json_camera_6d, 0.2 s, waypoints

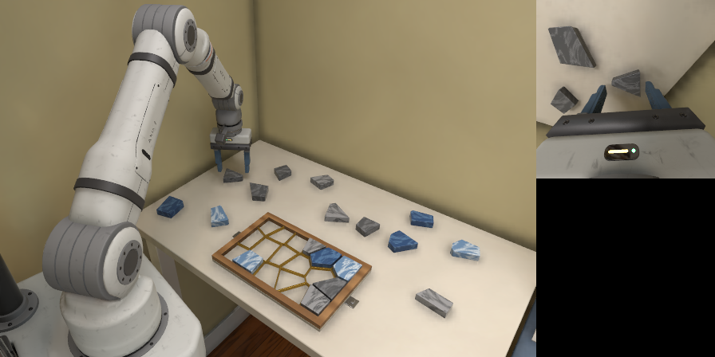R -102 -32 1253, 2 82 57, -99 -4 11, 70. Camera 729, -3 -82 -57
{"arm": {"position": [-0.102, -0.032, 1.253], "rotation": [-0.112, 0.570, -0.814, -0.993, -0.044, 0.106], "gripper": 0.070}}

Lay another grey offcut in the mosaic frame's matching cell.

{"arm": {"position": [-0.102, -0.021, 1.261], "rotation": [-0.112, 0.570, -0.814, -0.993, -0.044, 0.106], "gripper": 0.070}}
